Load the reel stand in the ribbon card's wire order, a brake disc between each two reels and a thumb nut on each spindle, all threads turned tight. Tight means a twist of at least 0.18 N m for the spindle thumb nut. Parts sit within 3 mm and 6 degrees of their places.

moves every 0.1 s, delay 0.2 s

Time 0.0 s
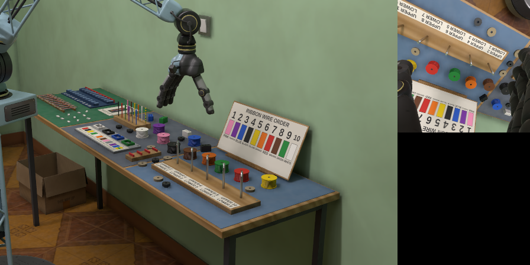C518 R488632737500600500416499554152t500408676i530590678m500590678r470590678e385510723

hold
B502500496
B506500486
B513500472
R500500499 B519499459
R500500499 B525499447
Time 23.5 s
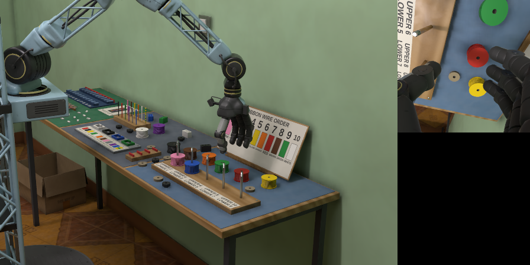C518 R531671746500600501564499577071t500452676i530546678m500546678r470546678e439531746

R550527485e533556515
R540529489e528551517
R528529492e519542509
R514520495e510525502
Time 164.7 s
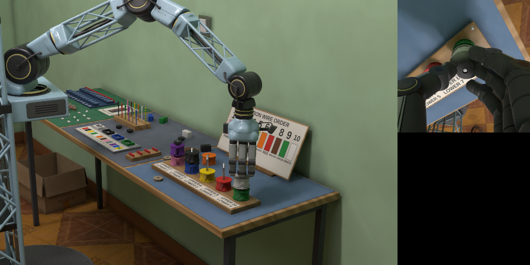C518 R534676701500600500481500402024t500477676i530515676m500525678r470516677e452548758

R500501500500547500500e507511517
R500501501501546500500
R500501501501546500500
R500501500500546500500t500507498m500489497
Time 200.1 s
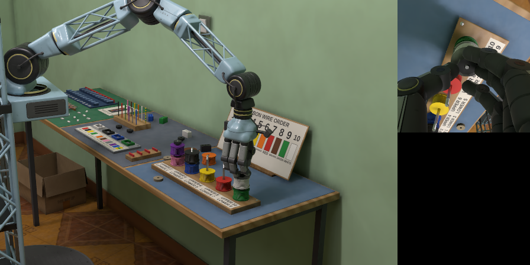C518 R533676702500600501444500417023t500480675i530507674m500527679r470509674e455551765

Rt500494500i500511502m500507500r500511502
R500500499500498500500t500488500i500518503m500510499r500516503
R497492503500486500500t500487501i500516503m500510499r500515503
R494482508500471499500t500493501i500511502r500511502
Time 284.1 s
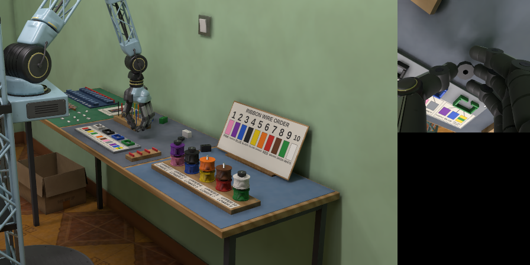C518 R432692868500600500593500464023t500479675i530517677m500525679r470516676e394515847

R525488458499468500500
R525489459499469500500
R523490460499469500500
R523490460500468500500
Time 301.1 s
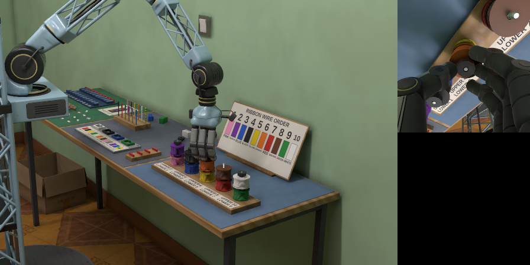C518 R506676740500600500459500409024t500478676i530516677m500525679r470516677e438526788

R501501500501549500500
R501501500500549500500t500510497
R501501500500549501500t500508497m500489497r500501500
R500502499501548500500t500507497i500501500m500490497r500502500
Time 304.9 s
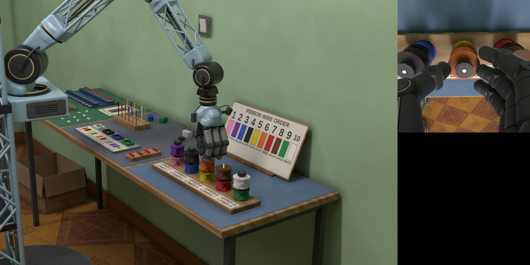C518 R506676739500600499560500420038t500468676i530530678m500530678r470529678e436522775

R500500499500447500500
R500500499500447500500
R500500500500446500500
R500500500500446501500
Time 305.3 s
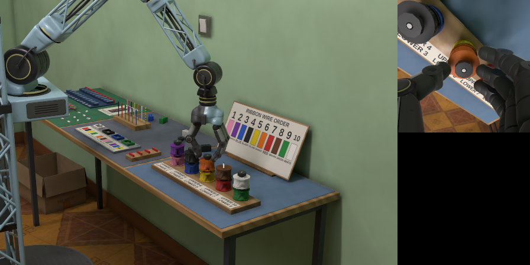C518 R506676739500600500599500486038t500468676i530530678m500530678r470529678e433520764

R500499500500447501500
R500500499500447500500
R500500499500447500500
R500500500500447500500
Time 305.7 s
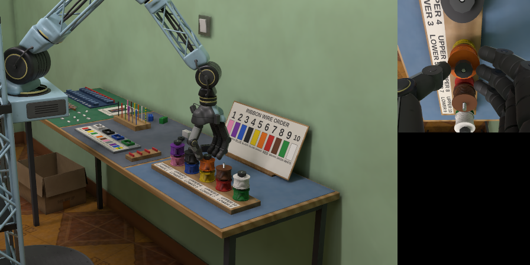C518 R506676739500600500580500560038t500468676i530530678m500530678r470529678e431520753

R501500500500447500500
R500500499500446500500
R500500499500447500500
R500500500500448500500
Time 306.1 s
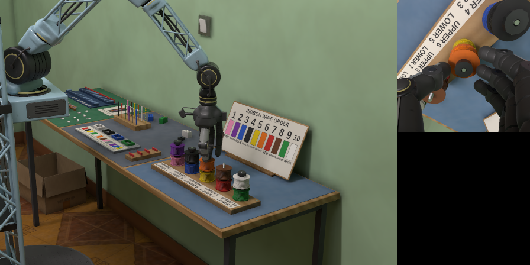C518 R506676739500600500514500599038t500468676i530530678m500530678r470529678e428521742

R500500501500449500500
R500500500500449500500
R500500500500449500500
R500500500500450500500
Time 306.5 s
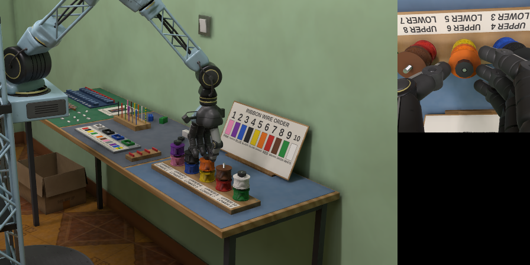C518 R506676739500600500442500581038t500468676i530530678m500530678r470529678e425524731

R500500501500451500500
R500500500500460500500
R500500500500479500500
R500500500500494500500
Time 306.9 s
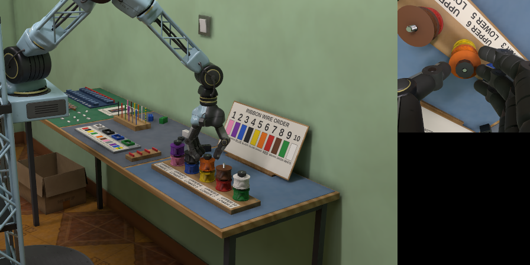C518 R507676739500600500403500522038t500468676i530530678m500530678r470529678e423528721

hold
hold
R501501502t500503500i500498500m500497500r500498500
R501502503500501500500t500506500i500494500m500494500r500494500
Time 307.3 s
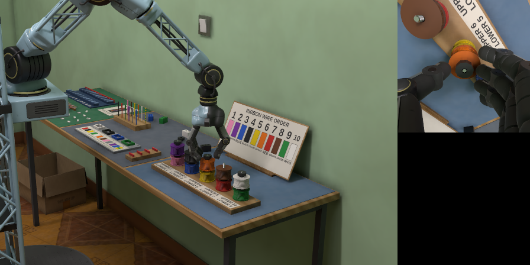C518 R506676739500600500401500511038t500468676i530530678m500530678r470529678e422529718

R501502502t500510500i500491500m500491500r500491500
Rt500511500i500489500m500489500r500489500
Rt500501500i500501500m500499500r500501500
Rt500507497i500499499m500496498r500499499
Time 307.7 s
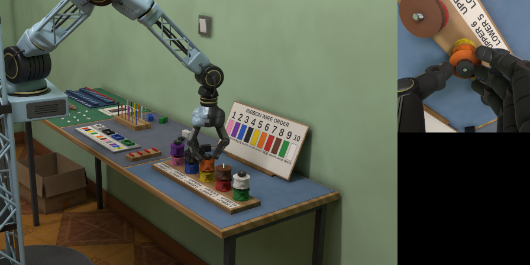C518 R507677740500600500401500512027t500474676i530524678m500525678r470523678e423529719

Rt500518491i500495497m500490495r500495497
R500500500500503500500t500526487i500488495m500484494r500488495
R500500500500520500500t500523489
R500499500500539500500t500524489i500491497m500480494r500491497
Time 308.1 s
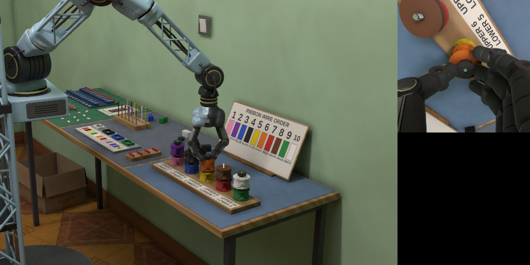C518 R507677740500600500401500513022t500479674i530519676m500525678r470518676e423530718

R499499500500550499500i500495499m500479494r500495499
R499499500500552499500
R498499500500552500500i500498500m500477493r500498500
R498500501500552500500m500476493
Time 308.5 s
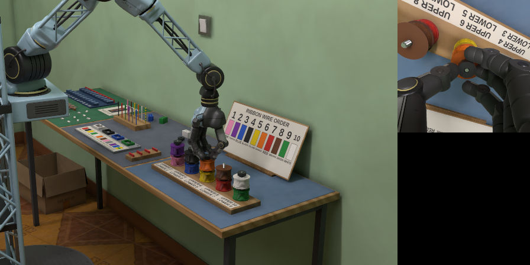C518 R507677739500600500417500555021t500481674i530509672m500526678r470509673e425527725

R498500501500553500500
R499500501500554499500
R499500502499554500500
R499500502499554500500
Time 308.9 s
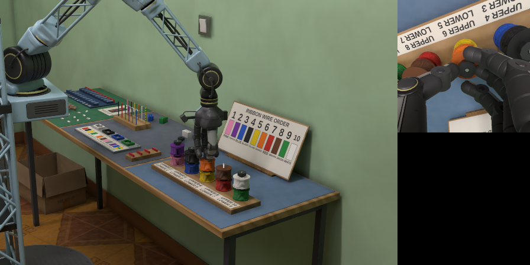C518 R507677738500600501487499599021t500482673i530507672m500526678r470507673e427523734

R500500502500555500500
R500500502500555500500
R500500502499554500500t500523490i500499500m500475491r500499500
R501500502499554500500
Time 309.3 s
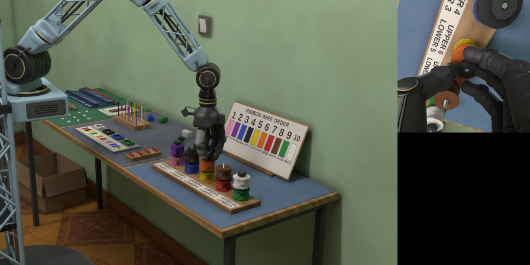C518 R506677738500600501560499580021t500482674i530507672m500526679r470507672e429521745

R501500502499555500500
R501500502500555500500
R502501502500555500500
R502501502500555500500
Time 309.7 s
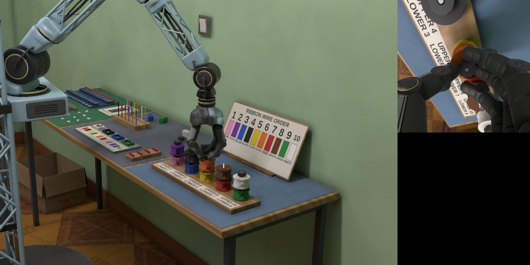C518 R505677738500600500599500514021t500481674i530506672m500526678r470506672e431520756

R502501501500555500500
R502501501500555501500
R502501501500555501500
R502501501500554500500
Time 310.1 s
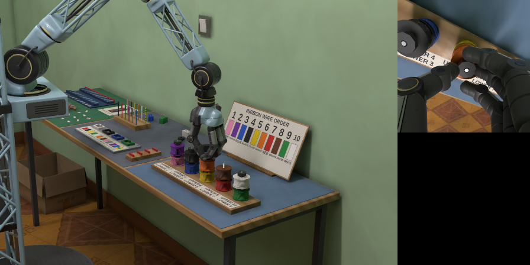C518 R505677739501600500580500440021t500481674i530506672m500526678r470506672e434520768

R501501500500554500500
R501501500500553501500
R501501500500553501500
R501501500500553500500
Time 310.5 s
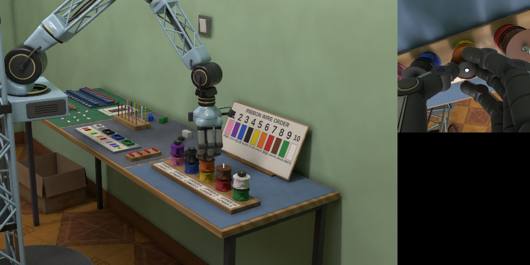C518 R506677740501600500515500401021t500482674i530506672m500526678r470506672e436522779

R500501499501552500500i500499500m500473491r500499500
R500501499501551500500
R500502499501551500500
R499502499500550500500
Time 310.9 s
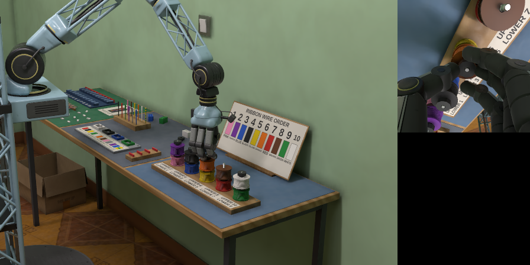C518 R506676740500600500443500417021t500482674i530506672m500526678r470506672e439527791

R499502500501549500500
R498502500501548500500
R498502500501548500500
R498502500500549500500
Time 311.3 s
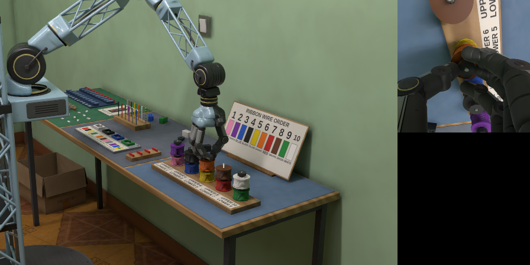C518 R507676739500600500403500474021t500482674i530506672m500526678r470505672e442532800

R498502500501549500500
R498502501501549500500t500522490
R498502501501543500500
R498502502500526500500
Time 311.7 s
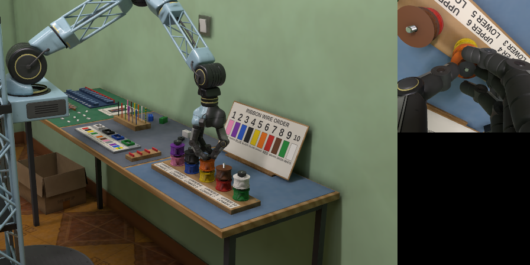C518 R508676739500600500409500542021t500481674i530505672m500526678r470505672e444539808

R498502502
hold
hold
Rt500515494m500483495
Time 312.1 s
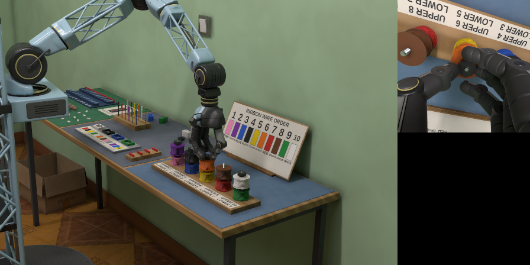C518 R508676738500600500426500567021t500481675i530505672m500526679r470505672e445542812

R498502503500502500500t500503499m500496499
Rt500499500m500501500
Ri500501500r500501500
Rt500500499i500502500m500501500r500502500
Rm500502500
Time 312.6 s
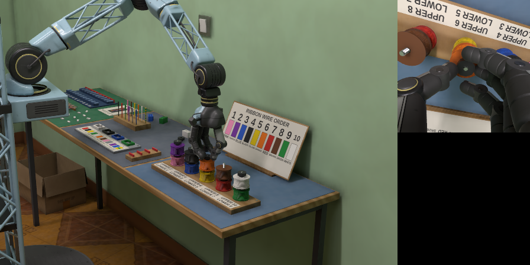C518 R508676739500600500426500568025t500478675i530505672m500526678r470505672e445542812

Rt500498499i500504500m500505500r500504500
R498500502500499500500t500493500i500514503m500509500r500514503
R497489507500490500500t500487500i500520504m500514500r500521504e493491504
R496478517500479500500t500483501i500522505m500515500r500523505e485480507
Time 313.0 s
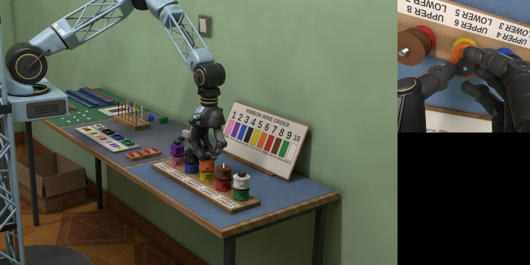C518 R507676739500600500427500568027t500477675i530508672m500527678r470507672e445542812

R492477536500471500500t500485501i500519503m500510500r500519503e476472515
R488485555500467500500t500492501m500503500r500512502
R486495565500463500500t500498500i500507501m500499500r500507501
R485501567500460501500m500497500
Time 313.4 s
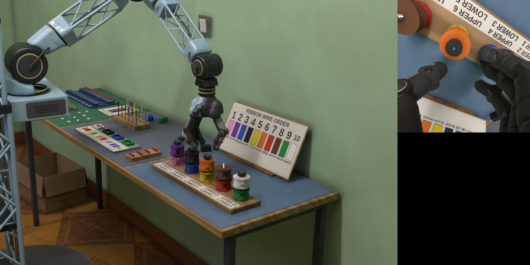C518 R505669750500600500409500541059t500461676i530533678m500543678r470533678e439535816

R485507566500457501500m500496500
R486511567500455500500
R485512567500453500500m500497500
R485512566500452500500
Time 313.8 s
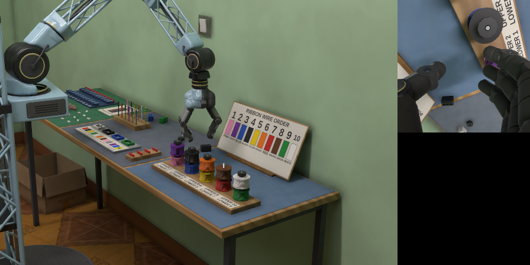C518 R498670778500600500402500482057t500460676i530537678m500540678r470537678e427525824

R486512566500451500500
R486512566500452500500
R485512566500453500500
R485512566501454501500
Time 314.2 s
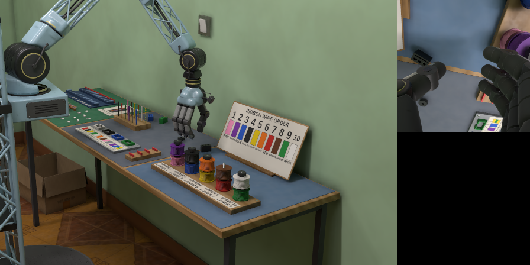C518 R492676806500600499437500422055t500460676i530537678m500538678r470537678e419520829

R485512565501456501500
R486513565500458500500
R486514565500461500500
R486515562501465500500
